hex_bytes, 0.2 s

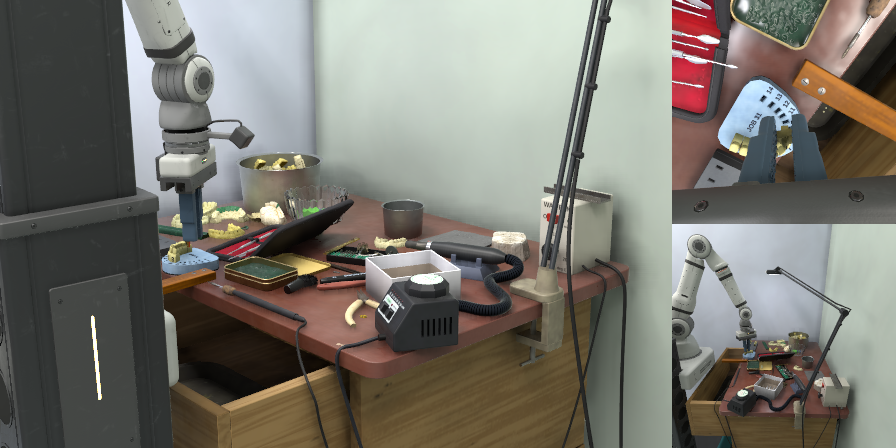R -219 404 1416, 0 100 0, -21 0 -98, 11. Base. Camera 469, -1 27 96, 100 2 0

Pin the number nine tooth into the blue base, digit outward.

80480880D800800800FF8800800800
